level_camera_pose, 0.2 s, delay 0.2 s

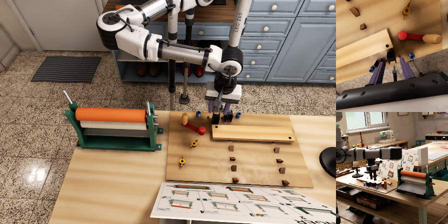R 169 622 470, 0 100 0, -98 0 19, 43. Base. Camera 707, -2 80 60, 100 2 0
R542656368500600500402500519043 B500500500

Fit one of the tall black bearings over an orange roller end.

R542661368500600500402500520043
